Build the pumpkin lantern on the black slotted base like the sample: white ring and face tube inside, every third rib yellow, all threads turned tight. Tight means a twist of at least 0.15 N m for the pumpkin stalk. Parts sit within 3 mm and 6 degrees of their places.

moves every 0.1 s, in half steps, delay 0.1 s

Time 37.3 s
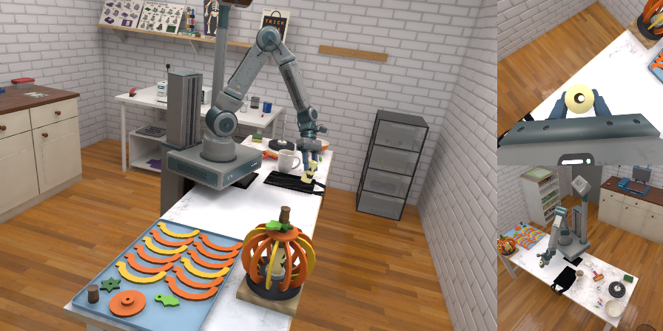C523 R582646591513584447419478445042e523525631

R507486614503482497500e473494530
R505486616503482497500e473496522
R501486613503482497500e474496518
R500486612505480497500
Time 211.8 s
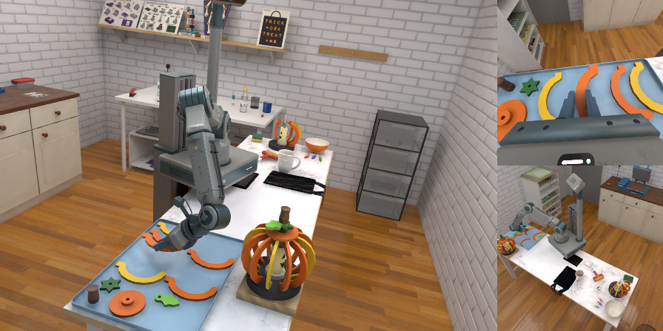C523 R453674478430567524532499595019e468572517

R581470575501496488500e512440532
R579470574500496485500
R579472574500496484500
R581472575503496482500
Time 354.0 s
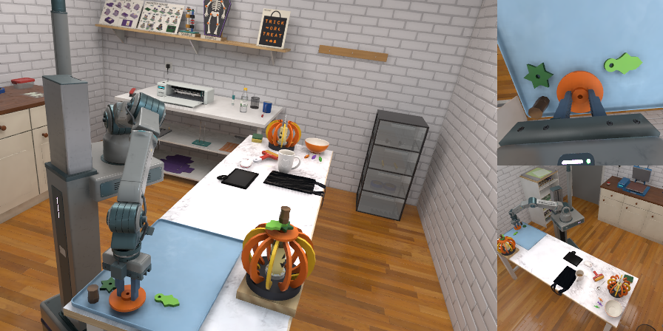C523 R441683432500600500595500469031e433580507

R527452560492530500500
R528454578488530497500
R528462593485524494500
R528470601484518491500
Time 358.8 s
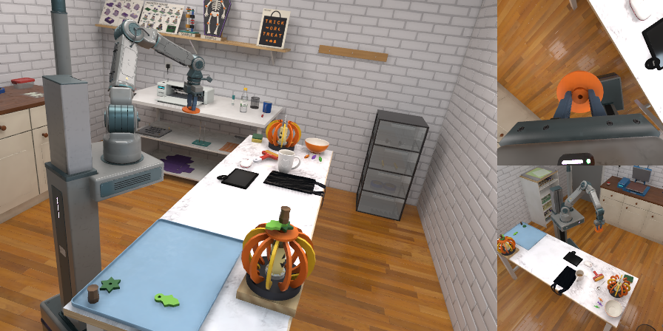C523 R439624703495600503564506423031e380537645

R474466572496496493500
R482474549497498495500
R493486525
hold
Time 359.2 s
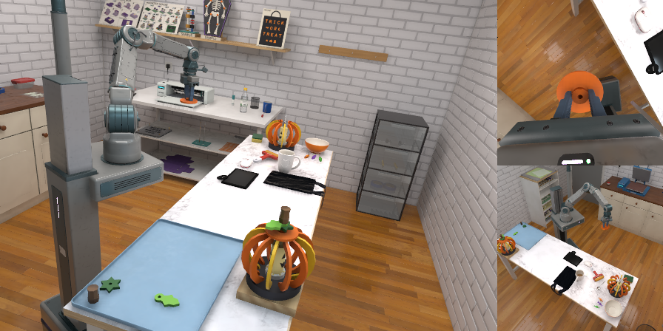C523 R434617717500600500566500425031e377543651

hold
hold
hold
hold
B505500498
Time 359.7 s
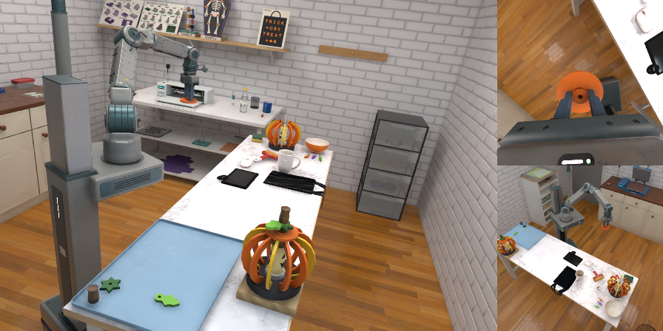C523 R434617717500600500566500425031e377543652

B513500494
B523500490
B532500485
R502500501 B540499481
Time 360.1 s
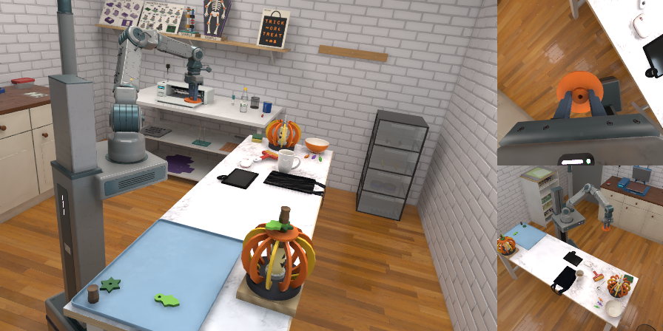C523 R441617721500600500564500423031e382543655

B548499477
B555499476
B560499475
R502500501 B564498472
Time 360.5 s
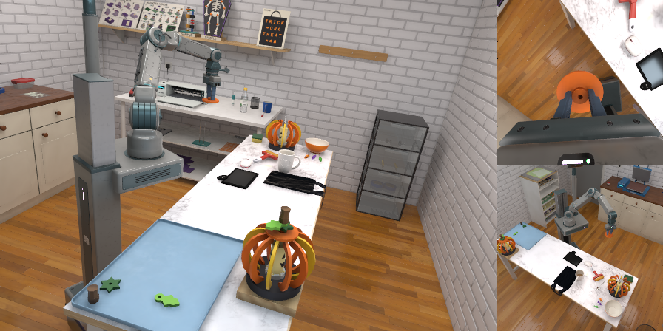C523 R465617733500600500559500419031e400543670

B567498470
B569498471
B569498471
B569498471
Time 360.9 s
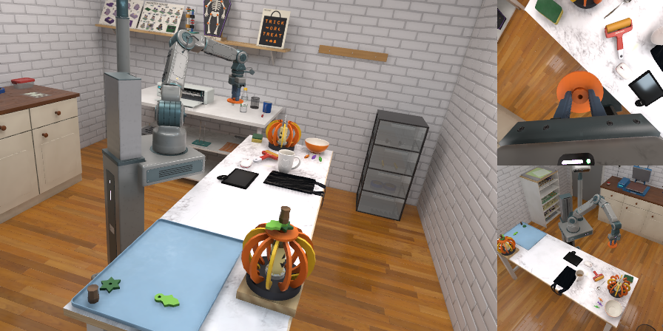C523 R499617747500600500552500414031e428543689

B567498472
B563498474
B558498475
B553499478
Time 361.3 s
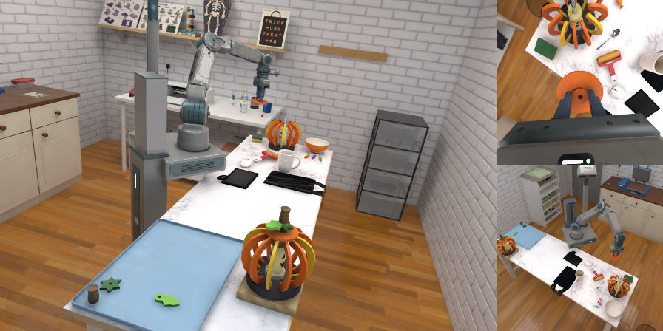C523 R533617757500600500544500410031e457543706

B546499482
R496500499 B538499484
R496498499 B530499487
B521499492
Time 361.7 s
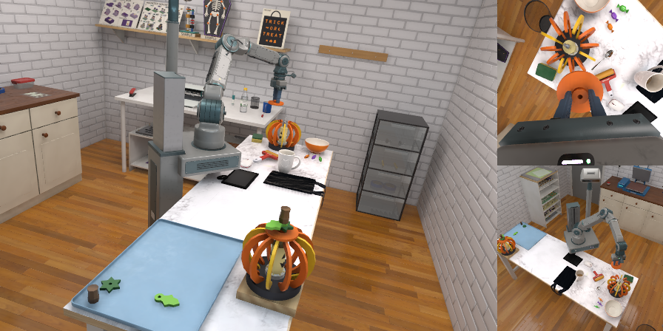C523 R555617762500600500539500408031e479543717

B511500497
hold
hold
hold
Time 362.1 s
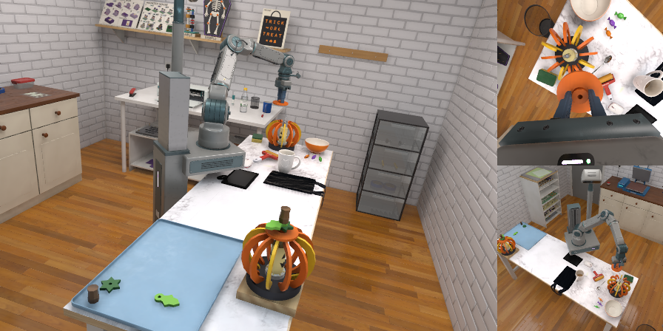C523 R560617763500600500538500407031e485543719

hold
R496518515 B500500500
R491536531
R487552546
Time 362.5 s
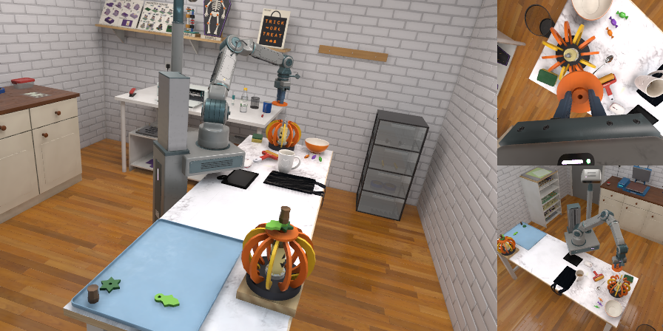C523 R559619765500600500538500407031e485544720

R485558552
R488550544
R491536531
R496518513
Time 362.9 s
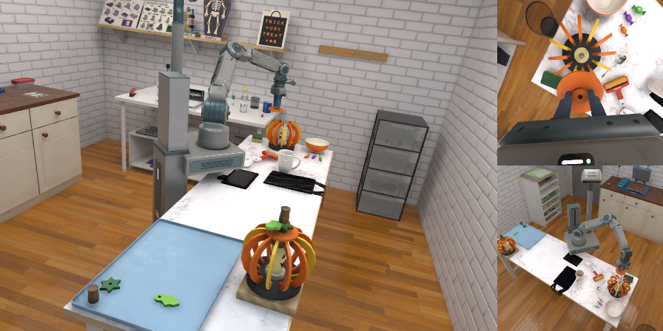C523 R556630775500600500538500407031e485551727

R499504504
R500498500
hold
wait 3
R525498501
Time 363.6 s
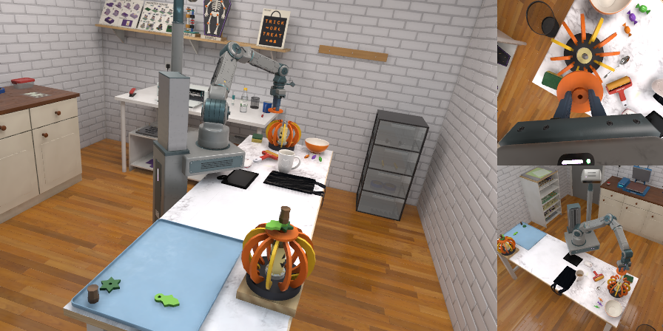C523 R556632776500600500538500407031e485553728

R549496503
R561500505
R557504506
R545506504
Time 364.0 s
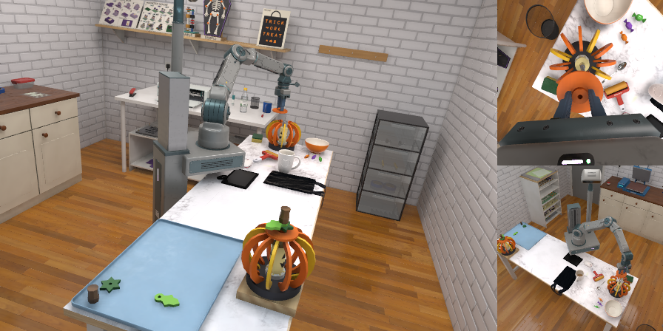C523 R564631777500600500538500407031e492556729

R534508503
R523510500
R515512500
R506512500
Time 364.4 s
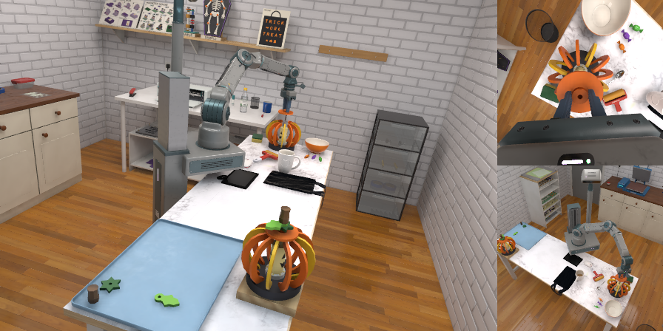C523 R572633778500600500538500407031e499561730

R502514501
R500514500
R500512500
R500510500498500499500
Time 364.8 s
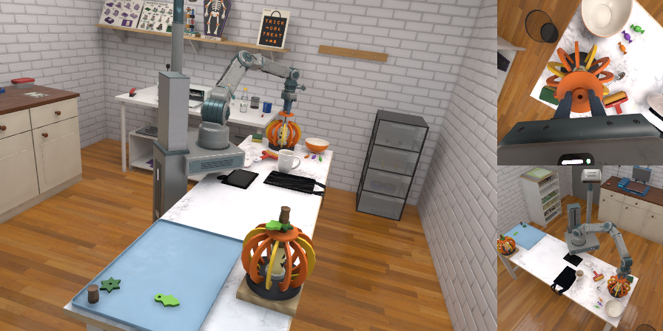C523 R573636778500600500538500407031e500562731

hold
hold
R502508501
R504506499
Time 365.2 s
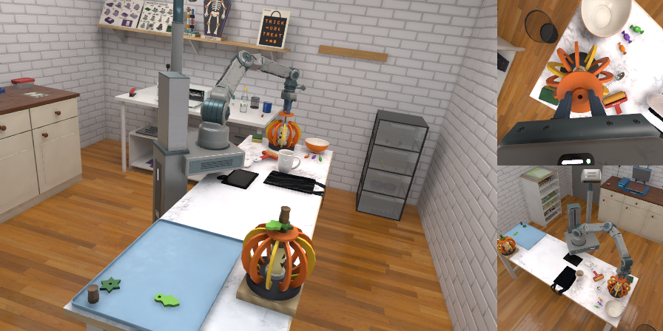C523 R573636778500600500538500407031e500562731

R504504501500500500500
hold
R501504502
R501504504
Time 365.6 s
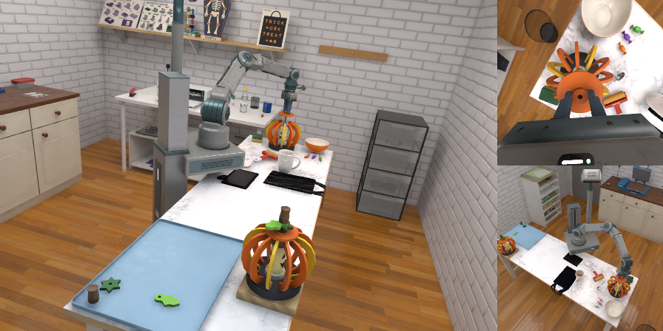C523 R573636778500600500538500408031e500562731

hold
hold
hold
hold
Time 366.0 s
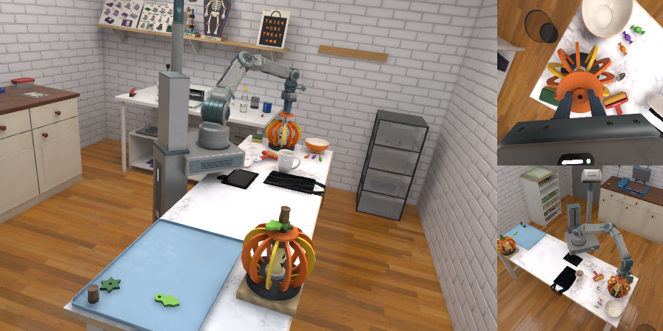C523 R573636778500600500538500407031e501563731

hold
R501500498
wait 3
R501520498
R501540498
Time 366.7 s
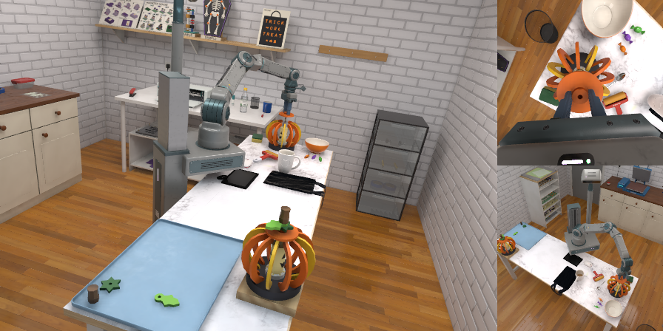C523 R573637778500600500538500408031e500563731

R500548500
R502542499
R501530498
R501518498
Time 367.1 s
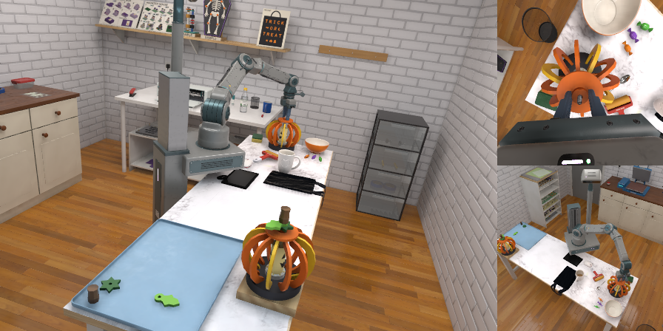C523 R573646778500600500538500408031e501566733

R501508498
hold
hold
R500500500
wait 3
R500500500500500500515
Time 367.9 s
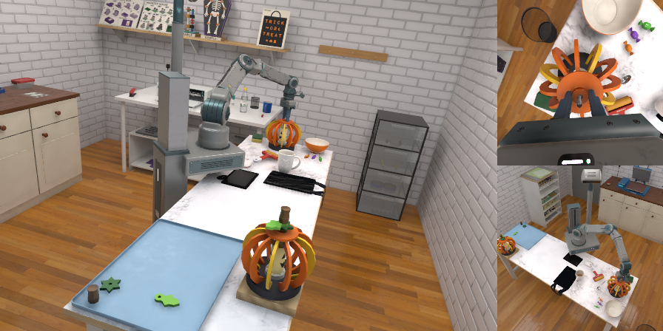C523 R573647778500600500538500407031e501567734

hold
hold
hold
R501494498
R501476498
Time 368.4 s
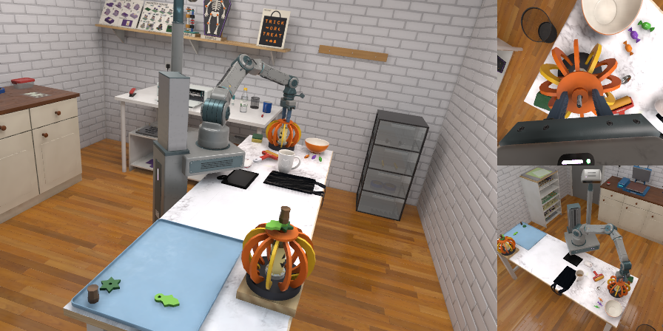C523 R573647778500600500538500407046e501567734

R496460486
R482456460500502500500
R473458432500504500514
R471464411500506500500
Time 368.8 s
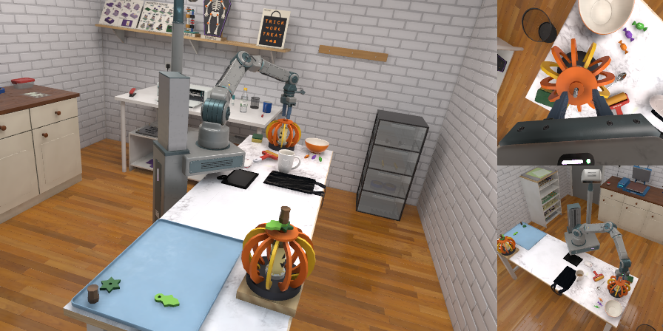C523 R572641774500600500537500407046e498561731

R475472397500510500500
R478480392500514500500
R483484389499516502500
R490488387498518501500
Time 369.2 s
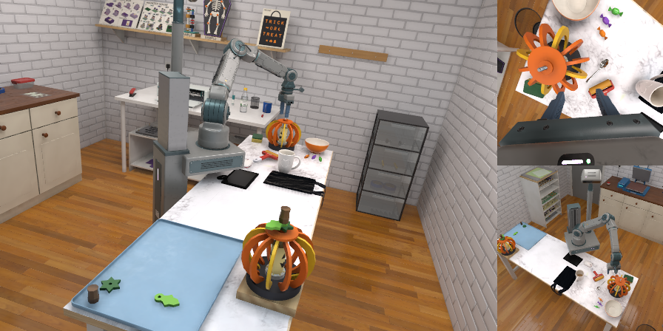C523 R566634753501600501531500405060e489547722

R495492386498520499500
R492496388500520500500
R493496386500520500500
R495496386498520501500
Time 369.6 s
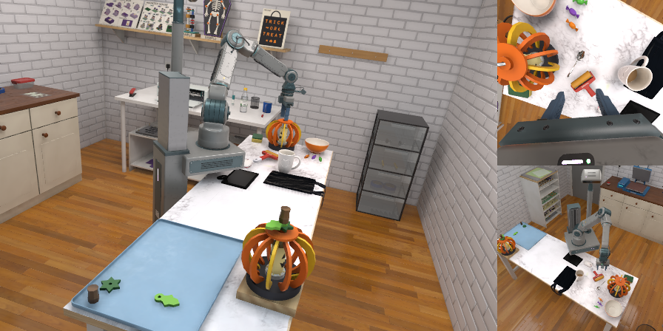C523 R564632729500600501517501401060e486537712

R494498388498520501500
R494498388498520499500
R495498386500520500500
R495498386500520500500
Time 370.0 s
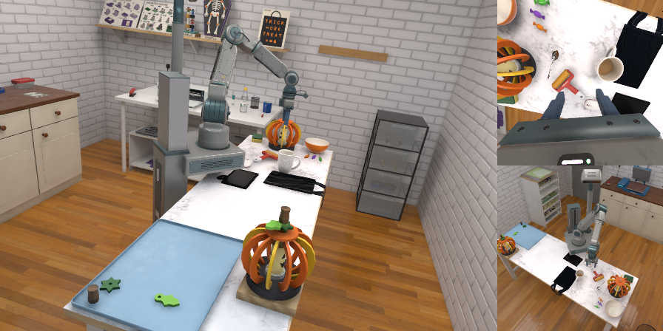C523 R563632705500600500502500400060e486530703

R495500386498520499500
R492500388498520499500
R490500387498518501500e517498492
R490500387499518502500e521502500
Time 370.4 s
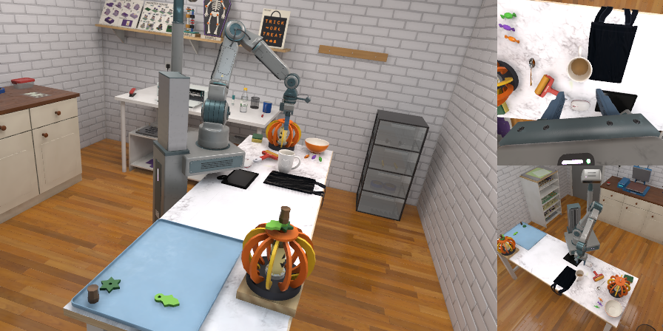C523 R562631680501600500487500401060e488526694

R490500389500520500500
R489500385498520499500e531498480
R485502384498520499500e541506493
R485502390498520499500
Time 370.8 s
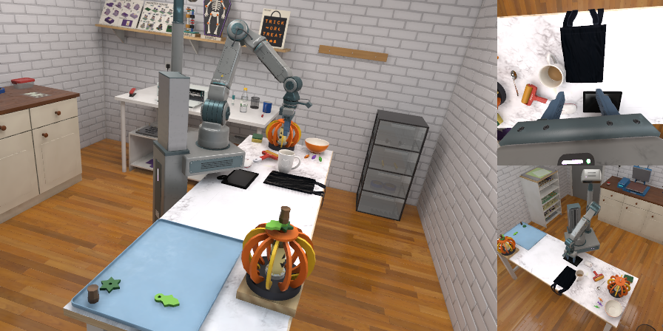C523 R559631656500600501473501404060e494526690

R483504389498520501500
R480504386499520502500
R480504388500520500500
R477504390498520499500
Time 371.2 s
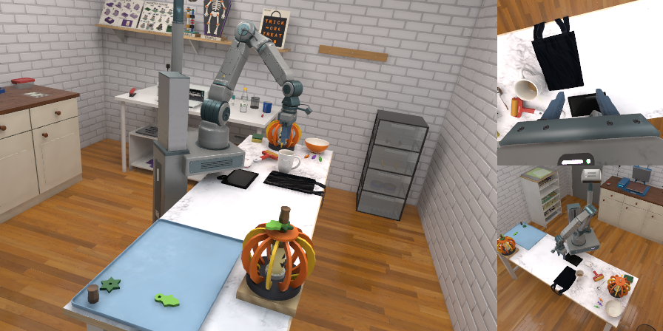C523 R556632632500600500458500409060e504526684

R475506389498520499500
R475508389498518499500
R473508390498518499500
R471508390500520500500
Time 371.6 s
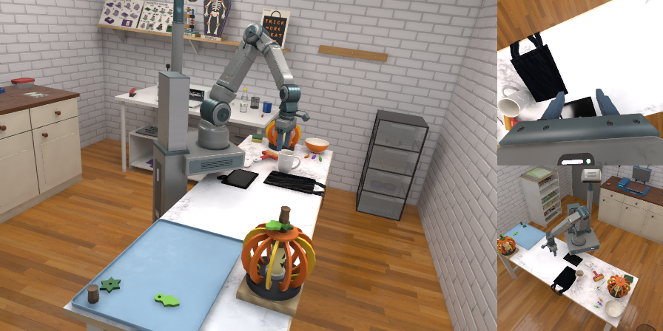C523 R551633608500600500446500416060e515526672

R471508390499520502500
R471508390498520501500
R468508391498520499500
R466508393500520500500
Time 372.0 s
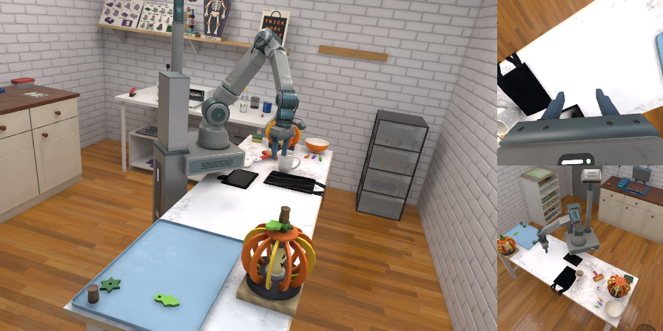C523 R545635584500600500434500425060e527531657

R468510391500520500500
R470510392498520499500
R468508393498520499500
R466508393498520499500
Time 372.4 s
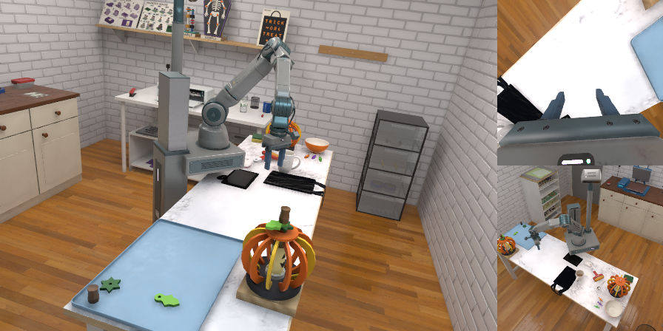C523 R539637561500600500423500436060e535538639

R468510393498520499500
R468510393500520500500
R468510393500520500500
R468510393498518499500
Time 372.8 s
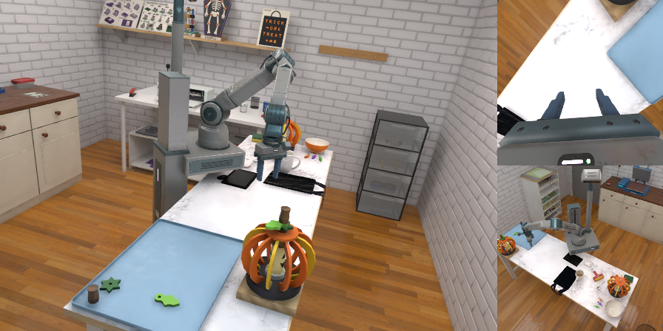C523 R532640538500600500414500448060e538548619

R468510393498518499500
R468510393498516499500
R470510394498512499500
R471510396498508499500
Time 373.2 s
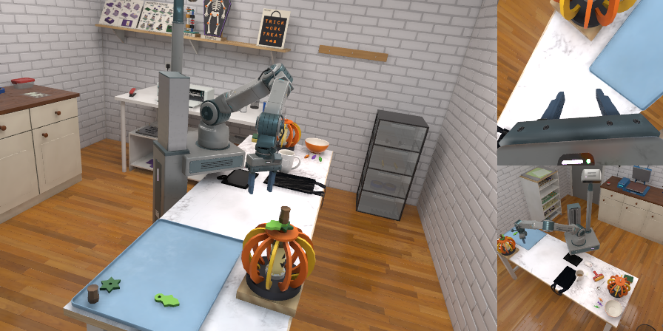C523 R525642514500600500408500460060e535561598

R472508407500506500500
R477506427
R486504453498502499500
R495500480
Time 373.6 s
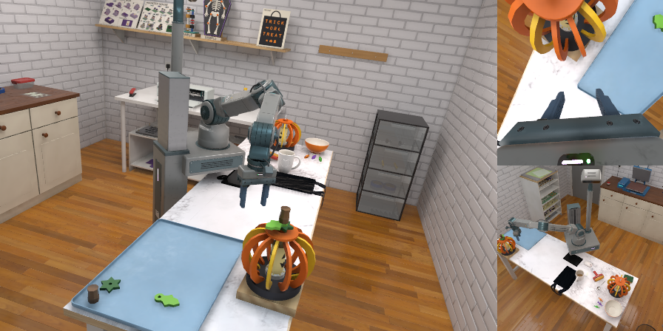C523 R519644494500600501406500465060e525574581

hold
hold
hold
hold
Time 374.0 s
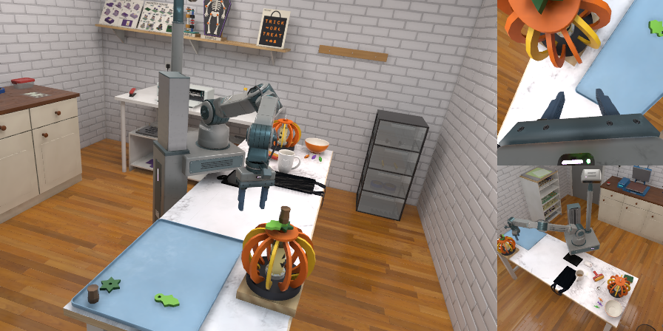C523 R519644492500600500406500465060e523575579

B498500500
B492500498
B482500496
B470500493
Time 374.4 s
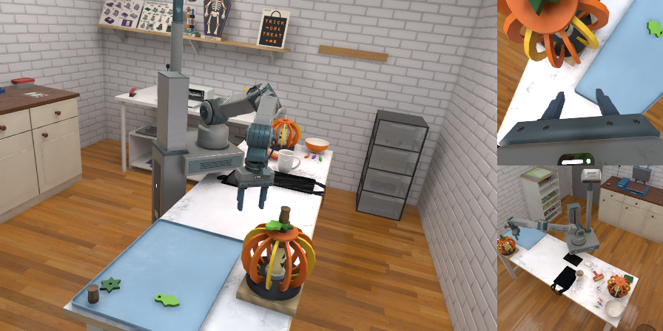C523 R517644491500600500406500465060e522575578

B460500490
B451501488
B444501487
B439501488
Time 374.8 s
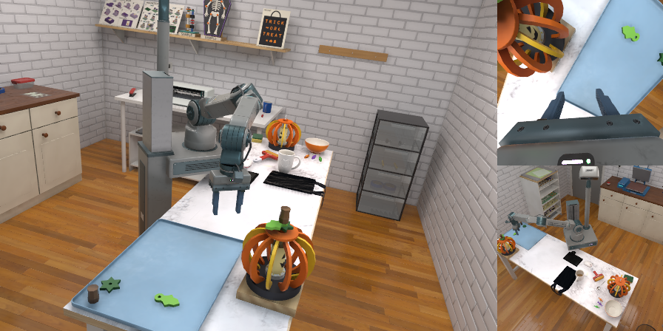C523 R496644480500600500405499468060e507575569

B435501488
B433501486
B433501486
B435501487
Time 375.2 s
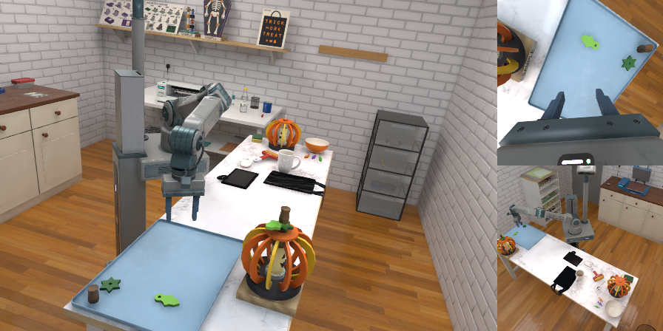C523 R465644464500600500404500472060e480575553

B439501488
B445501489
B452500491
B461500493
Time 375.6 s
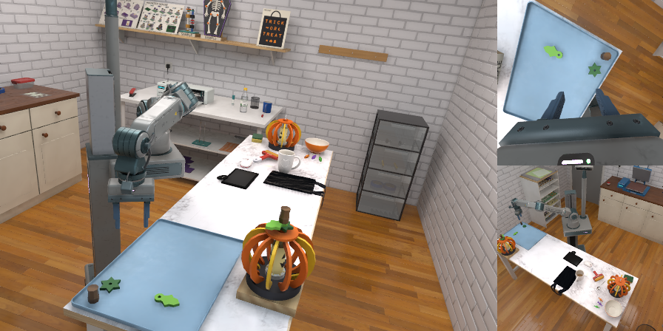C523 R436644451500600500403500476060e453575539

B470500494
B481500494
B492500497
hold
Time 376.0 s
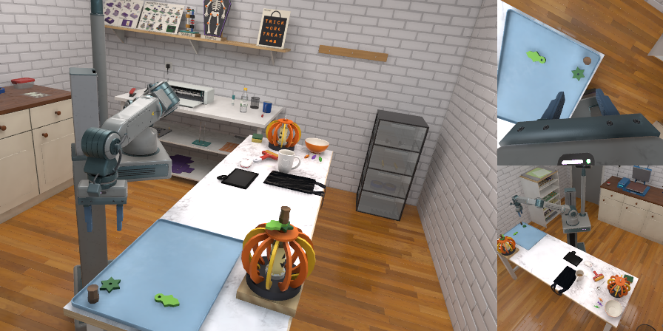C523 R423644446500600500403500477060e439575532

hold
hold
hold
R501524502
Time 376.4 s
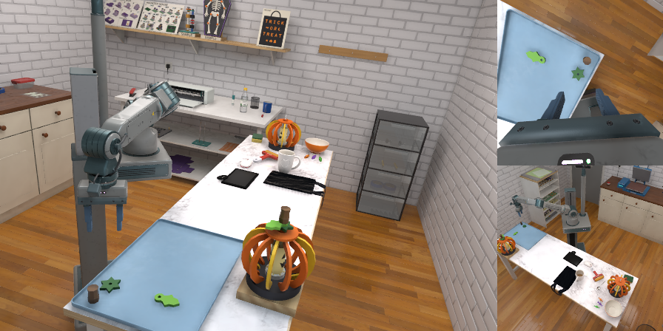C523 R423644446500600500403500477060e439575532

R505550505
R506576508
R506590508
R504598507
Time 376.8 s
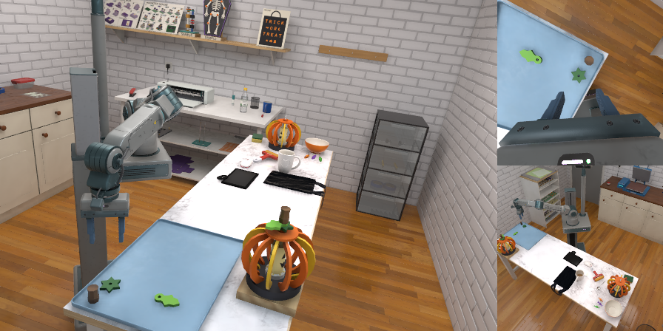C523 R424656447500600500403500477060e441578532

R505598505
R506596500500502500500
R505588495
R504570495
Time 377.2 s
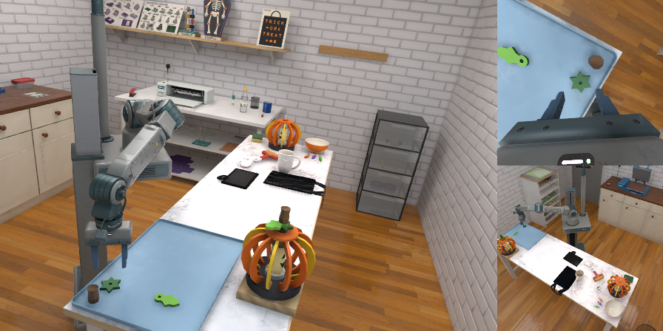C523 R425677448500600500402500478060e443588529

R501548498
R500522500
R500506500
hold
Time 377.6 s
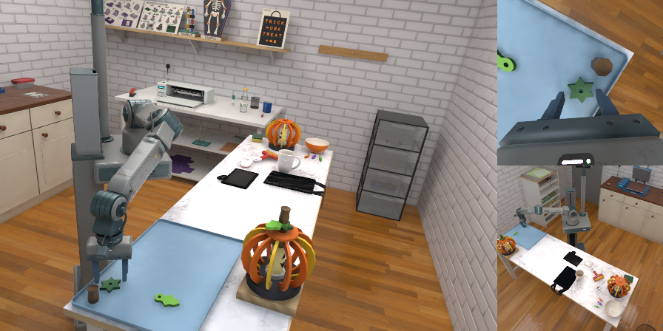C523 R425686447500600500402500478060e443595527

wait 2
R500500500
R499504498
R499508498
R497510497
R498508499
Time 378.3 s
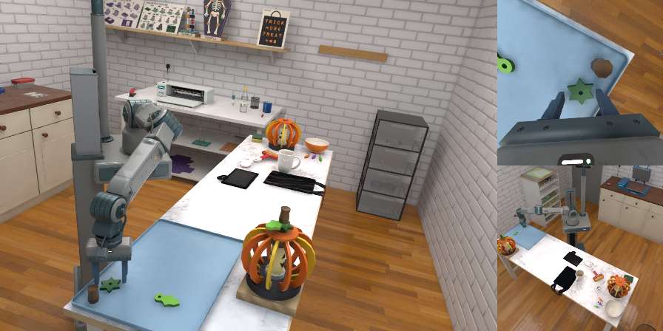C523 R425687447500600500402500478060e442596527

R498510499
R500510500
R500510500
R500510500
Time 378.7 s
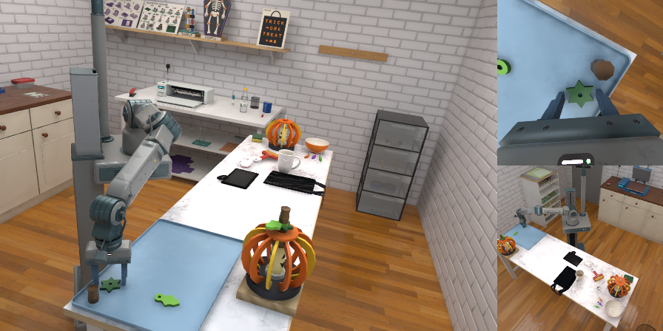C523 R425689446500600500402500478060e442598526

R500510500
R500506500
R500500500
hold
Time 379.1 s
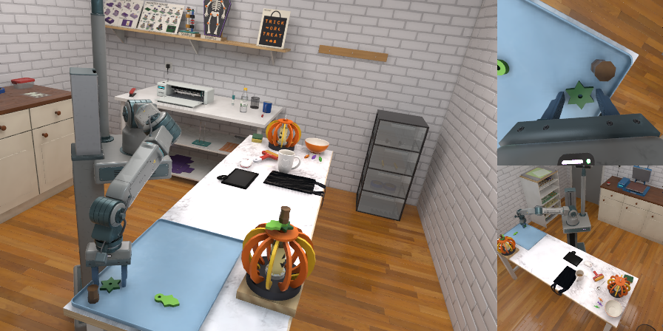C523 R425690447500600500402500478060e441599526

hold
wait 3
R500500500500500500460
R500500500500500500460
R500500500500500500460
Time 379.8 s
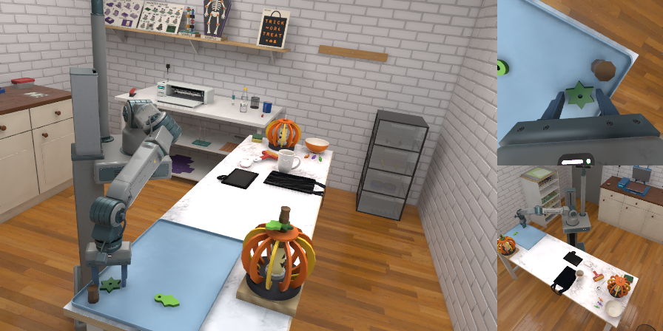C523 R425690446500600500402500478056e442599526

R499500502498500499490
R499500502498500499490
R500500500500500500490
hold
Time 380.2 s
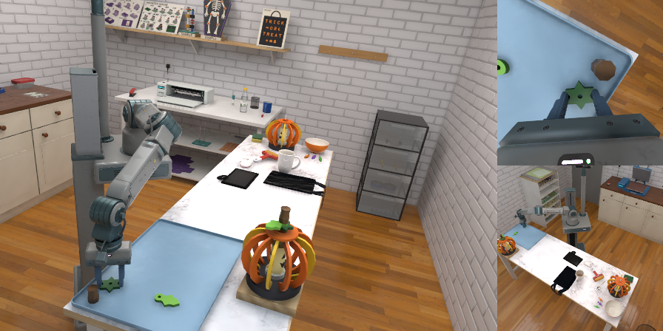C523 R425690447500600499402500478046e442598527

hold
hold
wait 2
R499478502
R503458505
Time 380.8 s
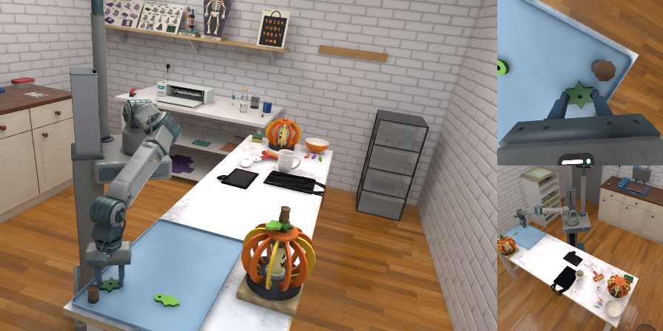C523 R425690446500600500402500478046e442598526

R513452520495498496500
R525458538489498495500
R537460560483498493500
R545460577477496492500
